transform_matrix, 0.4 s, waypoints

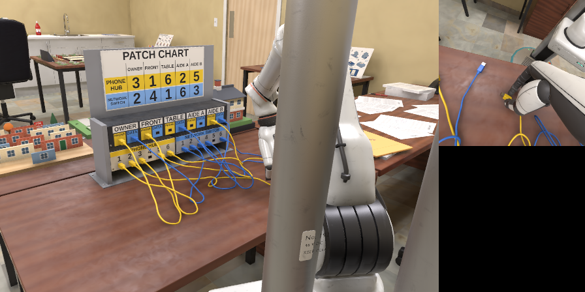R 577 -166 29, 34 -15 -93, -94 -12 -33, 2, tips 21 49 177, 22 83 178, 9 62 106, -14 57 94, -30 56 85. Base. Camera -305 305 508, 90 -26 -36, -27 -96 2
matrix: 0.064 -0.938 0.341 0.577 -0.981 -0.121 -0.149 -0.166 0.181 -0.325 -0.928 0.029; gripper: 0.002; thumb: 0.021 0.049 0.177; index: 0.022 0.083 0.178; middle: 0.009 0.062 0.106; ring: -0.014 0.057 0.094; little: -0.030 0.056 0.085
base: 0.000 0.000 0.000

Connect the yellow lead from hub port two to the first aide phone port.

matrix: 0.090 -0.991 0.099 0.580 -0.977 -0.107 -0.186 -0.167 0.195 -0.080 -0.978 0.023; gripper: 0.003; thumb: 0.022 0.049 0.177; index: 0.022 0.084 0.178; little: -0.029 0.056 0.085
